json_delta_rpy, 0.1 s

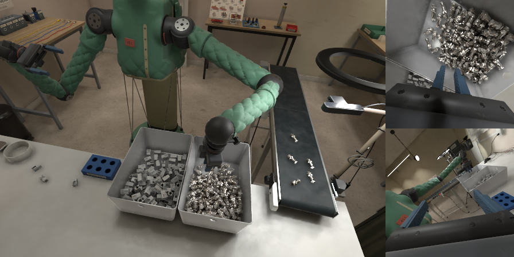R 528 -210 390, -1 100 -7, 92 -2 -39, 110. L 731 515 182, -7 -9 -99, 94 32 -10, 22. Base. Camera 1195 532 822, -70 -13 -70, -22 97 5

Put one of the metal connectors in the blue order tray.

{"left": {"position": {"x": 3.0, "y": 0.5, "z": -15.9}, "rotation": {"roll": -2.1, "pitch": -0.5, "yaw": 2.1}}}
